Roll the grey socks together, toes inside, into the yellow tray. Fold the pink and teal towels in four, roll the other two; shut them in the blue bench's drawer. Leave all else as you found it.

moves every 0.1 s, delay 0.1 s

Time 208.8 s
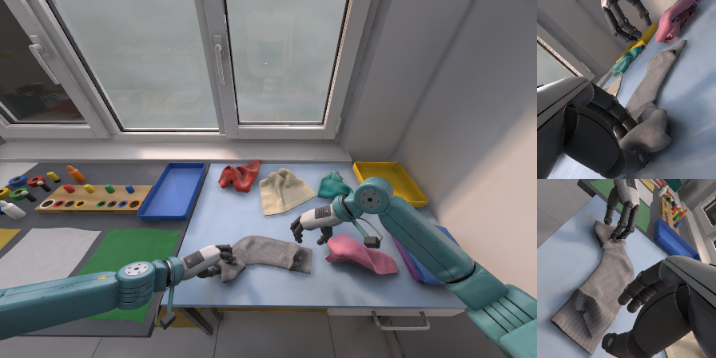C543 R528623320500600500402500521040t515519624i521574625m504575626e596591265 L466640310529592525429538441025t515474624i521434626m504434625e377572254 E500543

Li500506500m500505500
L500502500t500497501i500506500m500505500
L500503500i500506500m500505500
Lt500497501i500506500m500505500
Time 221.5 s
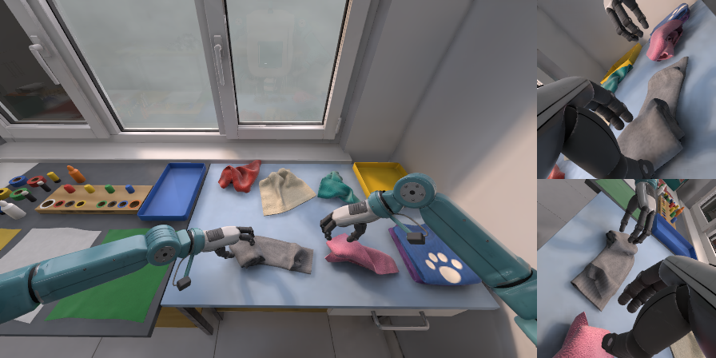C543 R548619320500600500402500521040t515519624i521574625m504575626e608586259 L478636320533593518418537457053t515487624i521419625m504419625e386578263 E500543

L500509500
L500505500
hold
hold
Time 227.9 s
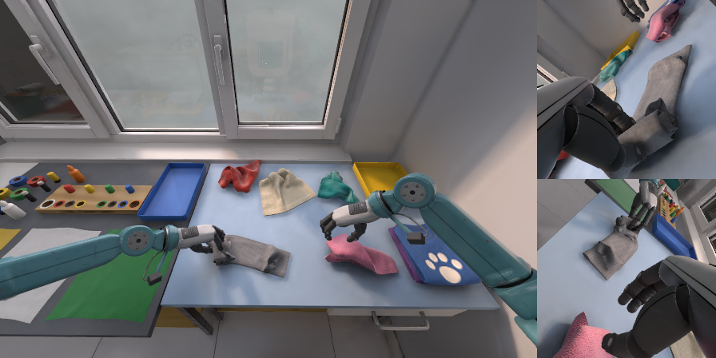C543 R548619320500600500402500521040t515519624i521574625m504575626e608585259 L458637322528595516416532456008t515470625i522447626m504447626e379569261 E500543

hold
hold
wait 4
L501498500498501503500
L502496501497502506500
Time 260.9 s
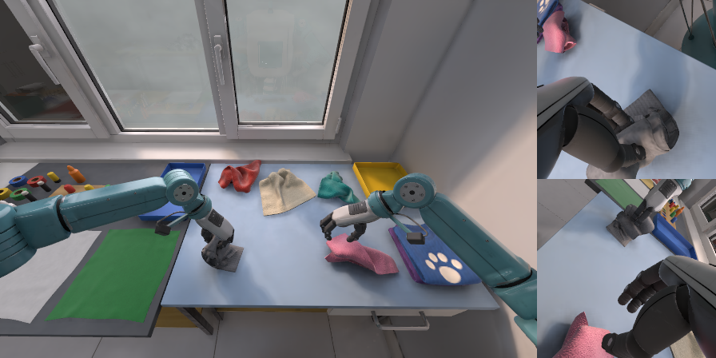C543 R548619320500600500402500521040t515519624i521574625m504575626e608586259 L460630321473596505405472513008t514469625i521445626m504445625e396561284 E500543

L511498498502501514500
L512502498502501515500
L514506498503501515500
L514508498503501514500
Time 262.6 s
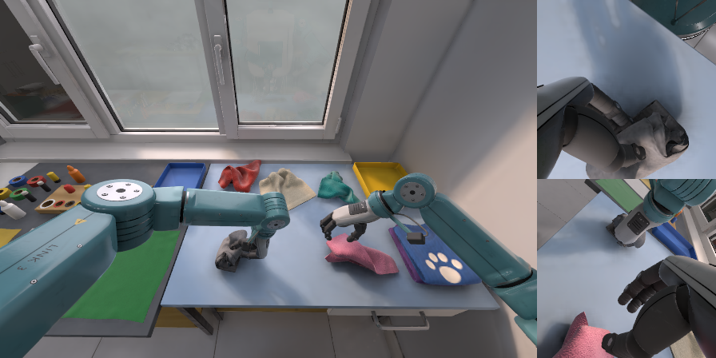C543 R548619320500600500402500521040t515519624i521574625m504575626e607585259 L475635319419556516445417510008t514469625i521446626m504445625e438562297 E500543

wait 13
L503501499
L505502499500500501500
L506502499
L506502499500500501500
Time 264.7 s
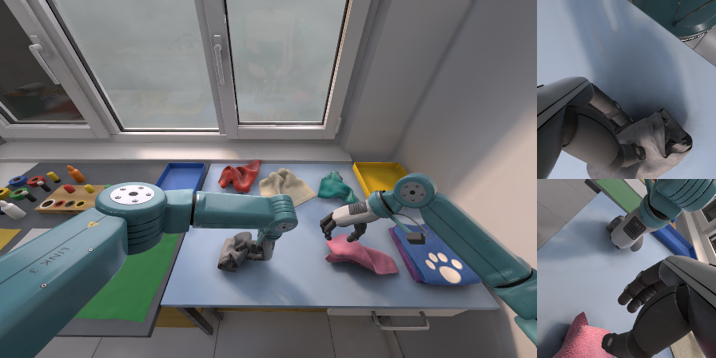C543 R548619320500600500402500521040t515519624i521574625m504575626e607585259 L479636318418554516447416511008t514469625i521446626m504445625e443564297 E500543

hold
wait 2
L501498500t502488497i500507498m500502499
L502496500t501496498i500498499m500495499
L503495500t501504499i500488500m500488500
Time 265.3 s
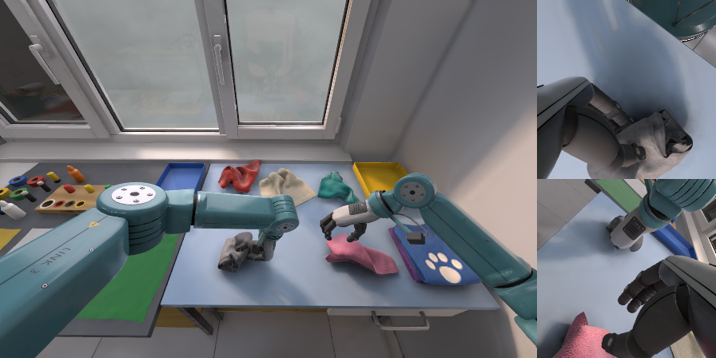C543 R548619320500600500402500521040t515519624i521574625m504575626e608585259 L479636318418554516447416511009t514469625i521445626m504445625e443564297 E500543

L503495499t501507500i500485500m500487500
L503496499t501507500i500488499m500489500
L504496499i500494499m500495500
L504495500i500499500m500499500
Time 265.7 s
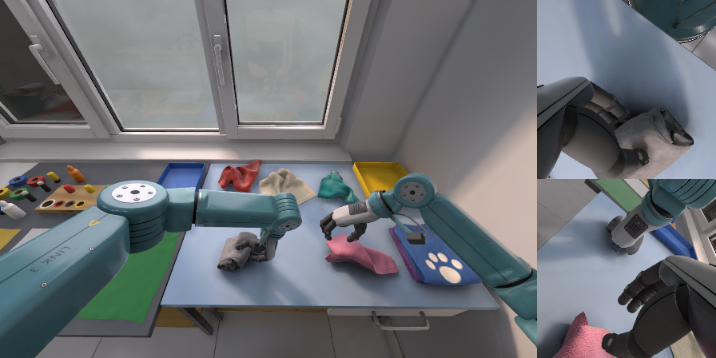C543 R548619320500600500402500521040t515519624i521574625m504575626e608585259 L481634317418554516447416511030t515475624i521430625m504431625e444563297 E500543

L503495500
L503496499
L504496499i500501500
hold
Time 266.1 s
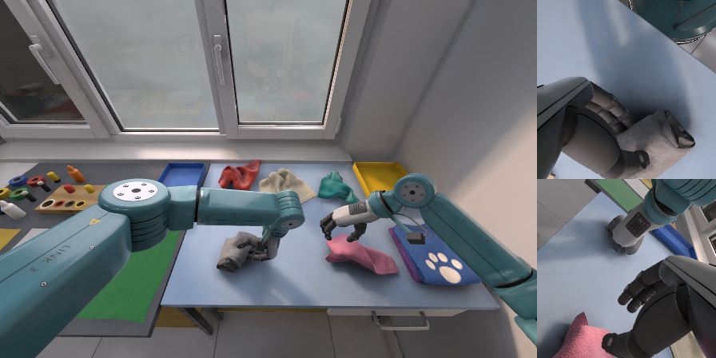C543 R548619320500600500402500521040t515519624i521574625m504575626e608585259 L482632317418554516447416511031t515476624i521430626m504431625e445562297 E500543

Lt500499500
hold
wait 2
L502493499500500497500t500504500i500496500m500496500e495493503
L504486499499500493500t500510500i500491500m500491500e488489504
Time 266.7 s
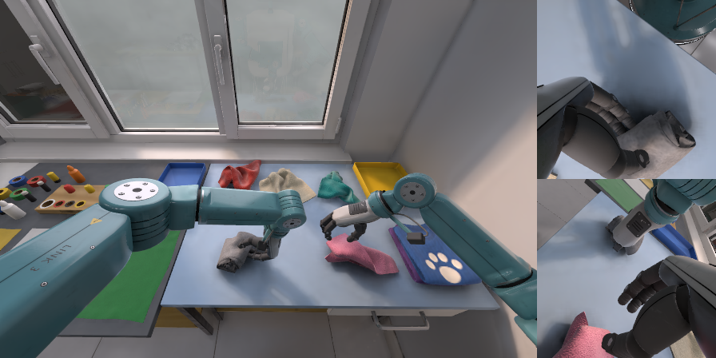C543 R548619320500600500402500521040t515519624i521574625m504575626e607585259 L483631317418555516446416511030t515475624i521430625m504430625e446562297 E500543

L504481500498499488500t500515500i500486500m500486500
L501480500497498485500
L497482501498496484500
L493485502498495484500
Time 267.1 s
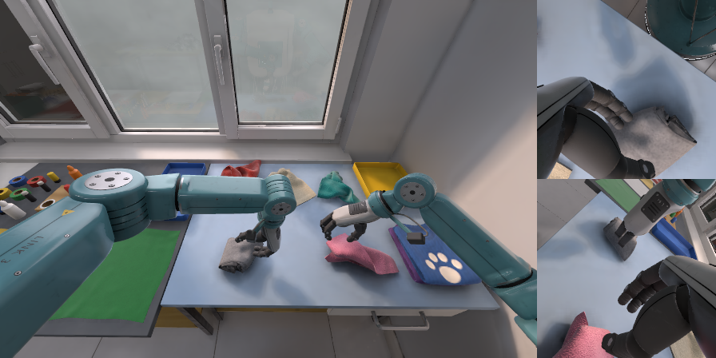C543 R548619320500600500402500521040t515519624i521574625m504575626e608585259 L484624317429569513432428512058t515489624i521417626m504417625e437558299 E500543

L491487502498495484500
L491488502498495484500
L491488502498495484500
L491488502498495484500
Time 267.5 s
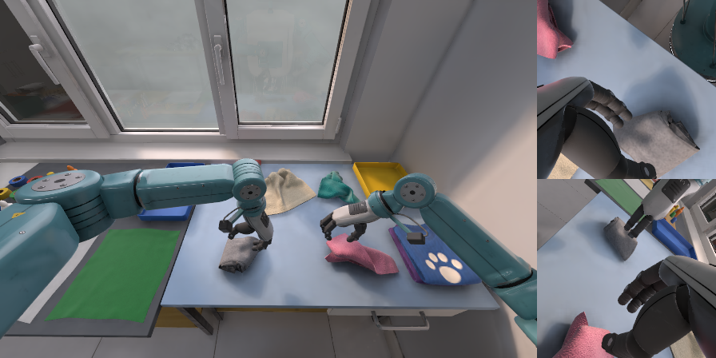C543 R548619320500600500402500521040t515519624i521574625m504575626e608585259 L481619317447584507416446507060t515491624i521416625m504416625e422557297 E500543

L488489503499495484500
L485491504499494485500
L477494506500491487500
L469497508501488489500
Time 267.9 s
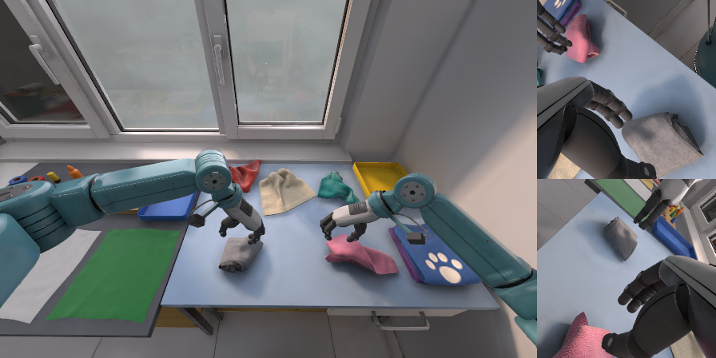C543 R548619320500600500402500521040t515519624i521574625m504575626e608586259 L477615319467594502406467500060t515491624i521416625m504416625e407558292 E500543

L464499510502487490500e461498475
L464499510503487490500
L464499510503487490500
L464499510502487490500
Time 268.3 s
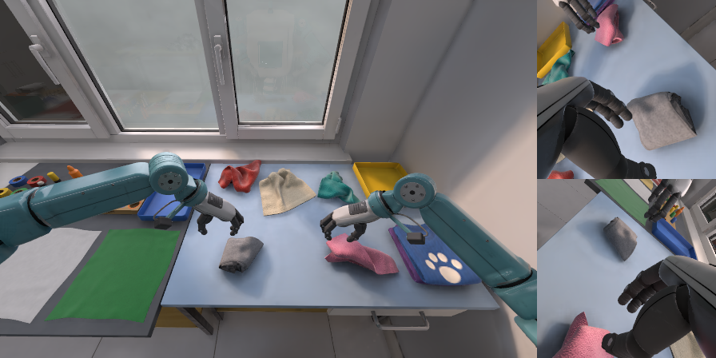C543 R548619320500600500402500521040t515519624i521574625m504575626e607586259 L463615323481598500403482481060t515491624i521416625m504416625e391558281 E500543

L464499511502487490500
L464499510503487490500
L464500510503487490500
L466500509502487490500
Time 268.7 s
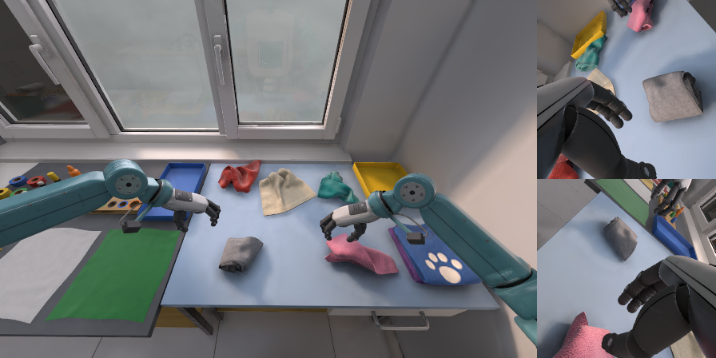C543 R548619320500600500402500521040t515519624i521574625m504575626e607586259 L448614327496600502407497463060t515491624i521416625m504416625e379558269 E500543

L472500508502489492500
L479500505502493494500
L489500503501496497500
hold
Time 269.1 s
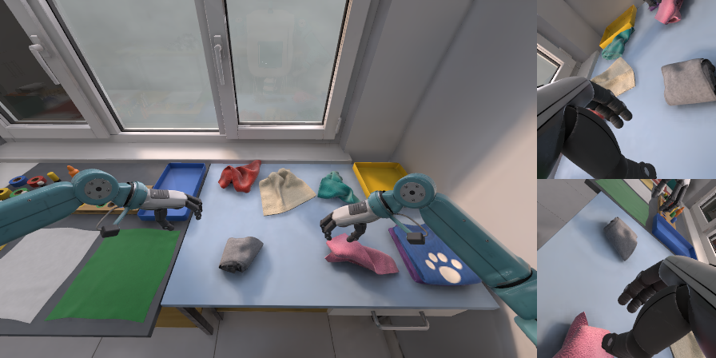C543 R548619320500600500402500521040t515519624i521574625m504575626e607586259 L437614330507600505414508450060t515491624i521416625m504416625e373557260 E500543

hold
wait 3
Rt500498500i500504500
Rt500485501i500518499m500509500
Rt500466497i500532495m500526497
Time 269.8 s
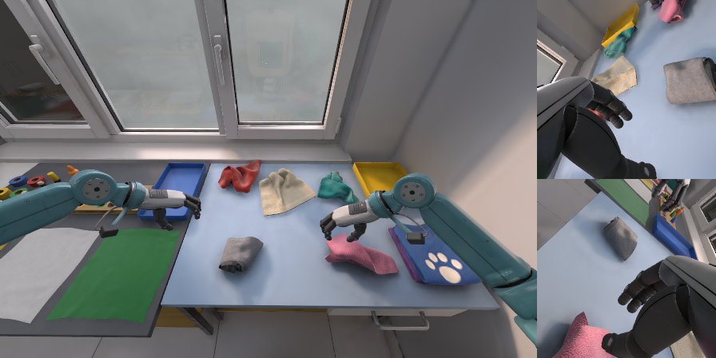C543 R548619320500600500402500521040t515519624i521575625m504575626e607586259 L437614330507600505414508450060t515491624i521416625m504416625e373557259 E500543

Rt500454487i500546484m500543489
Rt500460482m500540486
Rt499477486i500522488
Rt500491492i500510494m500514492
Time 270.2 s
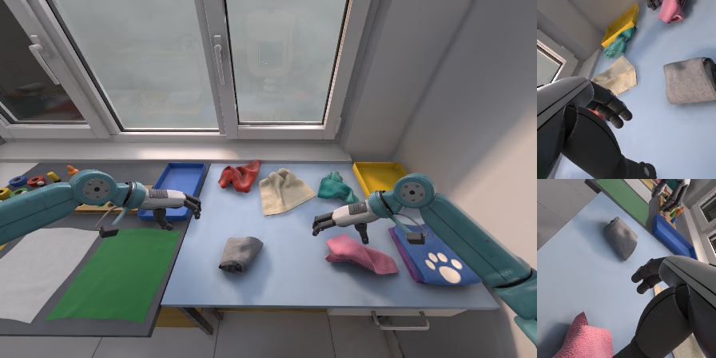C543 R548619320500600500402500521096t515474615i521620613m504615617e607586259 L437614330507600505414508450060t515491624i521416625m504416625e373557259 E500543

Rt500497496m500508495
hold
R495500500t500506506i500493506m500493506
R487500500t500512509i500487510m500488510
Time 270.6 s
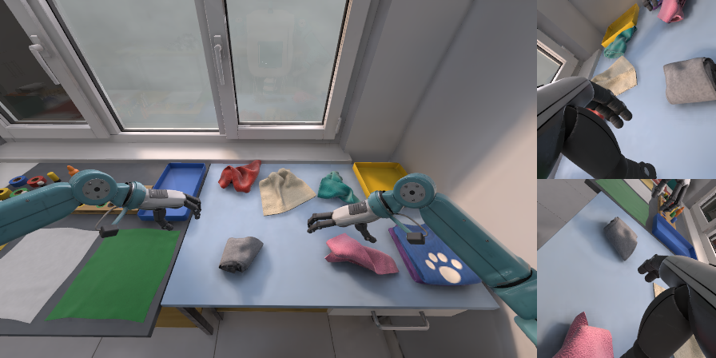C543 R548619320500600500402500521096t515464607i521630607m504630609e607586259 L437614330507600505414508450060t515491624i521416625m504416625e373557259 E500543

R476501499500501501500t500511508i500486510m500488509
R465501499t500509506i500493505m500494504
R458500499500501502500t500503503i500498501m500499500
R456500499501502502500t500502501i500494502m500497501
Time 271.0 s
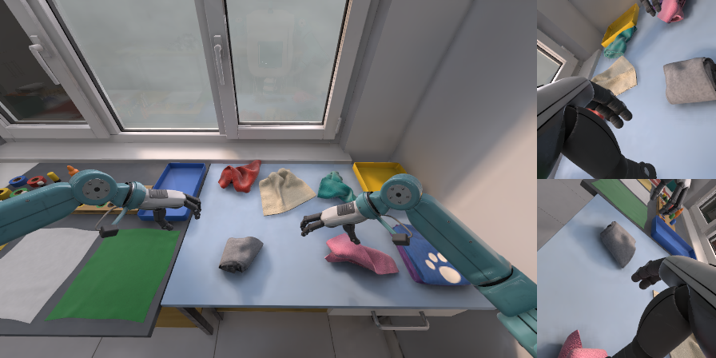C543 R540619320499600500402499522096t515475615i521617617m504618618e603588262 L437614330507600505414508450060t515491624i521416625m504416625e373557259 E500543

R457501499501502502500t500495496i500498501m500498501
R457501499t500499499m500498502
R457501499500501502500t500503502i500503499m500501500
R457501499500502502500t501511505i500495502m500496501
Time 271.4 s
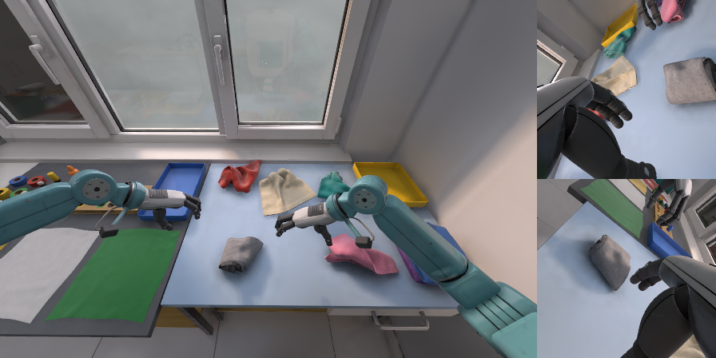C543 R520620320497600501403497524096t515475616i521614619m504615620e592592267 L437614330507600505414508450060t515491624i521416625m504416625e373557259 E500543

R457501499501502502500t501500500i500501500m500500501
R457501499t500501500i499500500m500500501
R457501499501501502500t500497499i500502499m500502500
R457503499t501499499
